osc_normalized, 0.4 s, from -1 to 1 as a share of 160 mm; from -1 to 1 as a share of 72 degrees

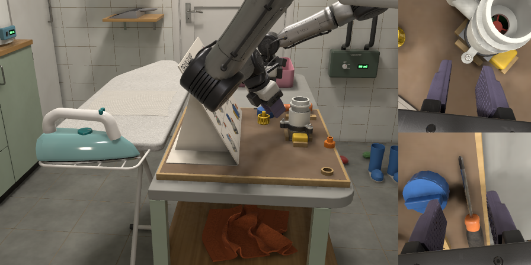R 583 -243 83, 0 0 -100, 70 -72 0, 50. L 399 -71 112, -14 -55 -82, -97 23 1, 32. Base. Camera -378 854 523, 72 -59 -38, -64 -77 -1

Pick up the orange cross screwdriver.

[-0.001, -0.003, 0.001, 0.000, 0.000, 0.000, -0.06, 0.010, 0.015, 0.039, 0.000, 0.000, 0.000, 0.32, 0.000, 0.000, 0.000]
